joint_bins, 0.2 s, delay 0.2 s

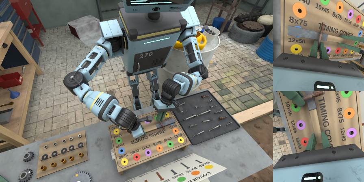R joints 95 51 -83 91 99 -72 127, 526 -239 135, 1 39 -92, 100 -1 1, 21. L joints 77 -2 -62 86 -136 88 72, 498 -125 143, 27 -33 -91, -2 -94 34, 9. Torso joints 464. Base. Camera 806 -358 838, -61 20 -77, 34 94 -2

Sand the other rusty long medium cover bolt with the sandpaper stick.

128 128 128 127 128 128 127 1 128 128 128 128 128 128 128 0 128 128 128 128
